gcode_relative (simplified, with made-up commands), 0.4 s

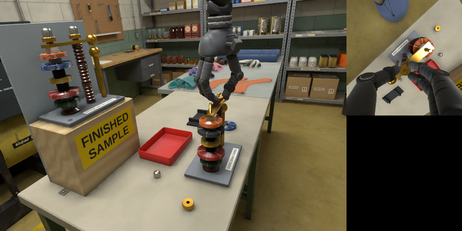R 491 -562 1100, 0 0 -100, 93 38 0, 19, tips 0 -22 176, 15 19 178, -15 20 178. Base. Camera 560 31 1306, 11 -91 -41, -99 -8 -8

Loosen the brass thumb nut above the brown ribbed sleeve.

G91 G1 X0.2 Y-0.6 Z0.0 A0.2 B0.1 C41.2 S3.7
